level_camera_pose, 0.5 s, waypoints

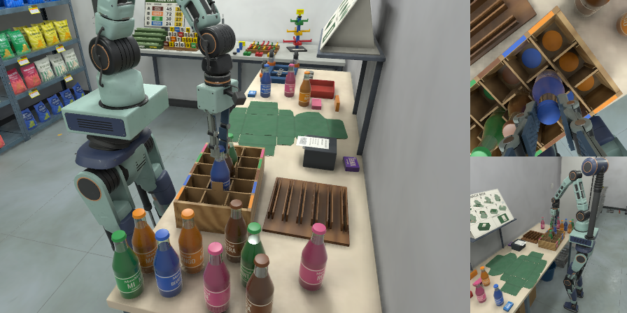R -44 442 780, 0 100 0, -57 0 -82, 26. Base. Camera 655, 0 52 86, 100 0 0
R489610445500600500443500418026 B500500500

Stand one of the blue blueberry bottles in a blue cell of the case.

R489618445500600500443500418014
